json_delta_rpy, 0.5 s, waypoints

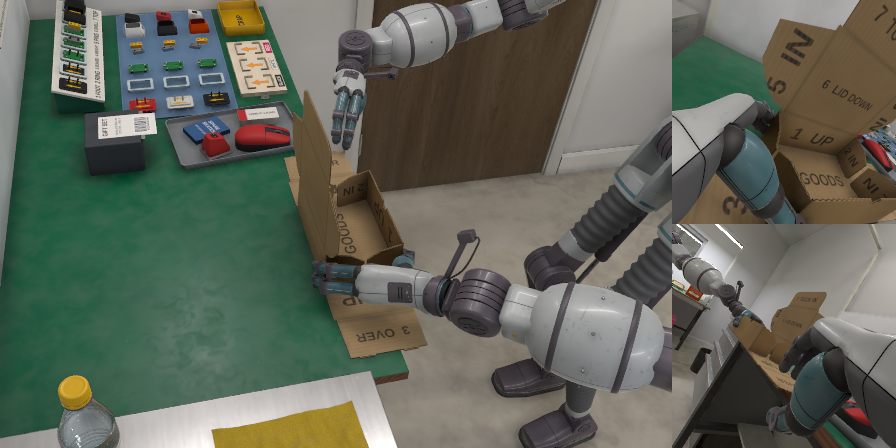R 572 -299 816, 28 63 -72, 32 65 69, 55, tips 22 20 153, 30 95 154, 6 95 154. L 653 91 835, 4 -88 -48, -100 -4 -1, 119, tips 22 21 147, 30 -140 146, 7 -138 150. Base. Camera 980 914 1731, -23 -70 -68, -96 26 6

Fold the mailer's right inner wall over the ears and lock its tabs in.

{"right": {"position": {"x": 8.3, "y": 16.7, "z": -96.1}, "rotation": {"roll": 6.0, "pitch": -3.2, "yaw": 4.8}, "thumb": {"thumb_x": 0.1, "thumb_y": 0.4, "thumb_z": -0.1}, "index": {"index_x": 0.4, "index_y": 0.2, "index_z": 0.0}, "middle": {"middle_x": 0.0, "middle_y": 0.9, "middle_z": -0.2}}, "left": {"position": {"x": 0.4, "y": 0.4, "z": -2.7}, "rotation": {"roll": 0.1, "pitch": 0.7, "yaw": 0.0}, "thumb": {"thumb_x": -0.5, "thumb_y": -11.1, "thumb_z": 3.0}, "index": {"index_x": -0.1, "index_y": 5.3, "index_z": 2.1}, "middle": {"middle_x": -1.5, "middle_y": 13.5, "middle_z": 2.5}}}
